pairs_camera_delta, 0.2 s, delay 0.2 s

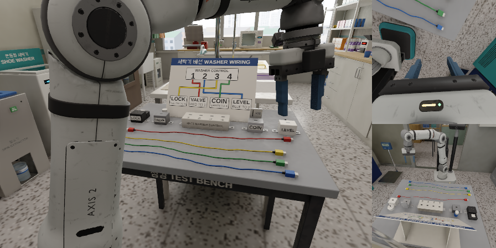R 242 -36 437, 14 95 29, 98 -18 12, 66. Camera 373, -3 -92 -40

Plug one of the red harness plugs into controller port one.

position x=+27 y=-18 z=+77 rotation rx=-7.3 ry=-11.9 rz=-10.5 grip=-30
